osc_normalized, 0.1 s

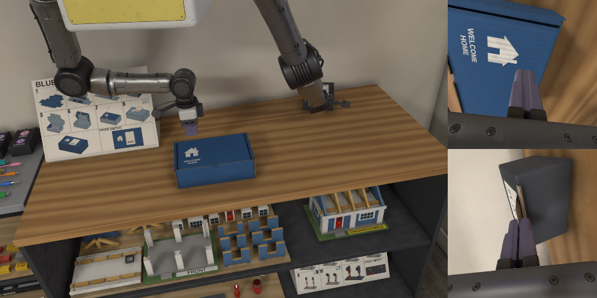R 523 -427 88, 94 -4 -34, -34 1 -94, 0. L 175 -12 137, 0 0 -100, 96 27 0, 0. Base. Camera -866 -370 824, 79 19 -58, 18 -98 -9

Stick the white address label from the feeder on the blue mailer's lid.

[-0.031, 0.002, 0.045, 0.000, -0.028, 0.001, 1.00, 0.000, 0.000, 0.000, 0.000, 0.000, 0.000, 1.00, 0.000, 0.000, 0.000]
